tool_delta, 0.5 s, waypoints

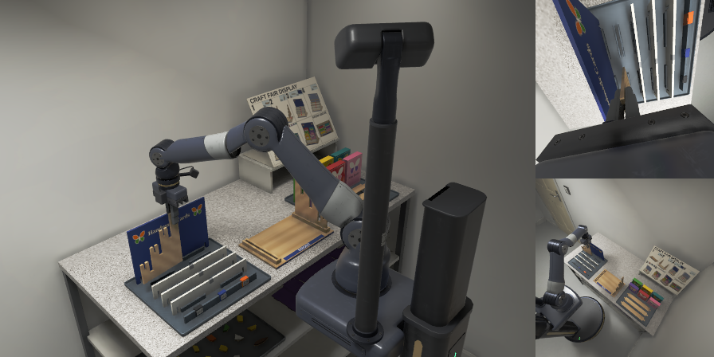R -312 812 1289, 0 100 0, 76 0 -65, 6. Base. Camera 1821, -1 46 89, 100 2 0

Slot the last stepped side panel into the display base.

R560513468499499461494 B500500500
